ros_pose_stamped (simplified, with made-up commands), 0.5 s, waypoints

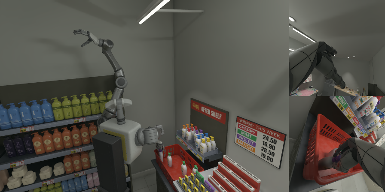R 622 -25 785, -17 -15 -97, 33 -94 9, 18, tips 16 34 133, 26 69 135, 6 68 134, -11 44 64. L 61 359 2042, -63 76 -17, 57 29 -77, 104, tips 9 10 133, 25 -112 135, 6 -113 135, -11 -113 131. Base. Camera -729 -760 1855, 81 54 -25, 54 -84 -7
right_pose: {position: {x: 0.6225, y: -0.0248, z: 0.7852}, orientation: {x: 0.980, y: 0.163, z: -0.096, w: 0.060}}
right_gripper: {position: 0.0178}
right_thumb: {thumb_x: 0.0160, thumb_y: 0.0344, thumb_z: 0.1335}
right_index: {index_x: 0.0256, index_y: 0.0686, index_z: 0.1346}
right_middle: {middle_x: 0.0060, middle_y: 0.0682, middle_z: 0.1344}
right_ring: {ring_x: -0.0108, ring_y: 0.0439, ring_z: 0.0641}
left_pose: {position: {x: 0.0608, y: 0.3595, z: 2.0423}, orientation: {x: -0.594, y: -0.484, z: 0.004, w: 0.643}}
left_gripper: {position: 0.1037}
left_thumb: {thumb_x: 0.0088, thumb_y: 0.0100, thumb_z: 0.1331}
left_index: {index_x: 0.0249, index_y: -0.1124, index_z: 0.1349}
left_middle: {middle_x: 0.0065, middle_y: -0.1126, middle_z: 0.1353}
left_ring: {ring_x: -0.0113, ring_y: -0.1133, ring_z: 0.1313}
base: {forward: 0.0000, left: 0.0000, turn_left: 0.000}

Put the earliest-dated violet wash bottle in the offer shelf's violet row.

right_pose: {position: {x: 0.6220, y: -0.0252, z: 0.7895}, orientation: {x: 0.981, y: 0.158, z: -0.098, w: 0.060}}
right_gripper: {position: 0.0029}
right_thumb: {thumb_x: 0.0170, thumb_y: 0.0548, thumb_z: 0.1262}
right_index: {index_x: 0.0238, index_y: 0.0577, index_z: 0.1319}
right_middle: {middle_x: 0.0058, middle_y: 0.0584, middle_z: 0.1304}
right_ring: {ring_x: -0.0108, ring_y: 0.0448, ring_z: 0.0611}
left_pose: {position: {x: 0.0603, y: 0.3602, z: 2.0422}, orientation: {x: -0.594, y: -0.484, z: 0.004, w: 0.643}}
base: {forward: 0.0000, left: 0.0001, turn_left: 0.000}
